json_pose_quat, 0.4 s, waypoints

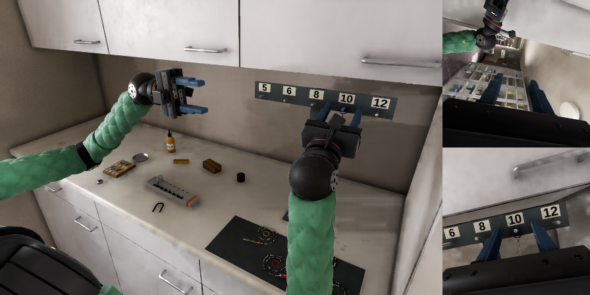R 640 -572 404, 93 -13 35, -14 -99 0, 55. L 488 -285 451, -28 -96 7, 2 7 100, 49. Camera -22 -588 631, 79 40 -46, 43 -90 -4
{"right": {"position": [0.640, -0.572, 0.404], "rotation": [0.059, 0.570, -0.039, 0.818], "gripper": 0.055}, "left": {"position": [0.488, -0.285, 0.451], "rotation": [0.725, 0.674, -0.097, -0.106], "gripper": 0.049}}

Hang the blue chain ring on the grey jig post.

{"right": {"position": [0.621, -0.568, 0.404]}}
